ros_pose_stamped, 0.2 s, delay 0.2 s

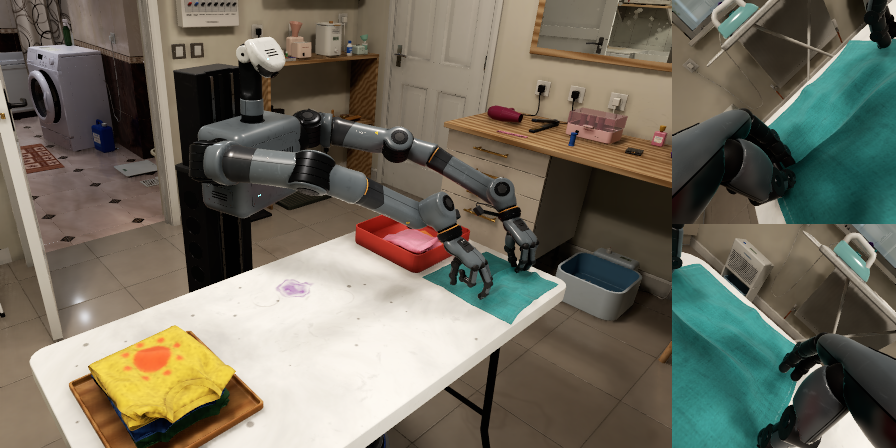R 712 56 31, 3 -1 -100, 98 -21 4, 69, tips 17 4 124, 27 90 124, 6 91 125, -13 40 67. L 788 267 15, 6 -3 -100, -89 45 -7, 0, tips 18 -42 122, 24 -58 124, 6 -57 124, -14 -43 57. Base. Camera 982 -1097 735, -46 78 -43, 85 52 4
right_pose: {position: {x: 0.7119, y: 0.0556, z: 0.0309}, orientation: {x: 0.778, y: 0.628, z: 0.009, w: 0.016}}
right_gripper: {position: 0.0692}
right_thumb: {thumb_x: 0.0171, thumb_y: 0.0044, thumb_z: 0.1239}
right_index: {index_x: 0.0275, index_y: 0.0896, index_z: 0.1245}
right_middle: {middle_x: 0.0056, middle_y: 0.0905, middle_z: 0.1247}
right_ring: {ring_x: -0.0131, ring_y: 0.0403, ring_z: 0.0670}
left_pose: {position: {x: 0.7876, y: 0.2668, z: 0.0154}, orientation: {x: -0.521, y: 0.853, z: -0.030, w: 0.017}}
left_gripper: {position: 0.0000}
left_thumb: {thumb_x: 0.0176, thumb_y: -0.0421, thumb_z: 0.1217}
left_index: {index_x: 0.0245, index_y: -0.0578, index_z: 0.1242}
left_middle: {middle_x: 0.0056, middle_y: -0.0570, middle_z: 0.1239}
left_ring: {ring_x: -0.0136, ring_y: -0.0429, ring_z: 0.0567}
base: {forward: 0.0000, left: 0.0000, turn_left: 0.000}

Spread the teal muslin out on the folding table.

right_pose: {position: {x: 0.7175, y: 0.0539, z: 0.0258}, orientation: {x: 0.782, y: 0.623, z: 0.008, w: 0.016}}
right_gripper: {position: 0.0570}
right_thumb: {thumb_x: 0.0171, thumb_y: 0.0133, thumb_z: 0.1235}
right_index: {index_x: 0.0271, index_y: 0.0831, index_z: 0.1247}
right_middle: {middle_x: 0.0056, middle_y: 0.0840, middle_z: 0.1242}
right_ring: {ring_x: -0.0131, ring_y: 0.0402, ring_z: 0.0658}
left_pose: {position: {x: 0.7876, y: 0.2673, z: 0.0131}, orientation: {x: -0.521, y: 0.853, z: -0.030, w: 0.017}}
left_thumb: {thumb_x: 0.0194, thumb_y: -0.0553, thumb_z: 0.1165}
left_index: {index_x: 0.0235, index_y: -0.0492, index_z: 0.1211}
left_middle: {middle_x: 0.0056, middle_y: -0.0503, middle_z: 0.1206}
left_ring: {ring_x: -0.0134, ring_y: -0.0422, ring_z: 0.0565}
